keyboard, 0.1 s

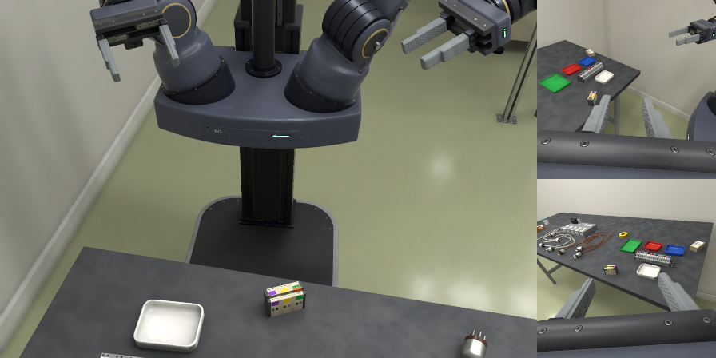R -197 457 761, 38 33 -86, -92 6 -39, 86. L 230 417 732, -86 37 -35, -36 3 93, 43. Camera 734, 0 68 73, 100 0 0

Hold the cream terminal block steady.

R> d13 f9 s10 i1 j1 L> a7 f5 s6 i1 l3 x13
